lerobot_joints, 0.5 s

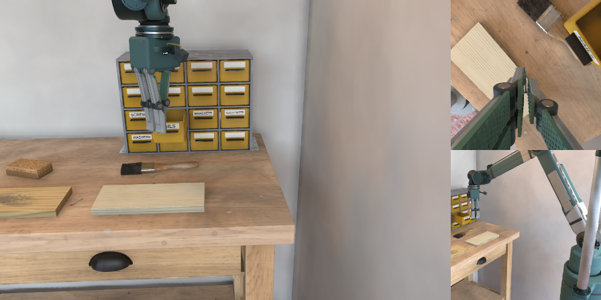R joints 6 37 117 1 94 -55, 947 -90 173, -6 2 -100, 76 -65 -6, 4. Torso joints 186. Camera -25 -220 480, 93 -3 -37, -4 -100 -1
{"j1.pos": 5.9, "j2.pos": 36.9, "j3.pos": 117.5, "j4.pos": 1.0, "j5.pos": 93.8, "j6.pos": -55.4, "grip.pos": 3, "t1.pos": 185.9}

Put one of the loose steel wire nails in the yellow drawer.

{"j1.pos": 5.5, "j2.pos": 41.3, "j3.pos": 113.0, "j4.pos": 0.5, "j5.pos": 93.6, "j6.pos": -71.5, "grip.pos": 0, "t1.pos": 185.9}
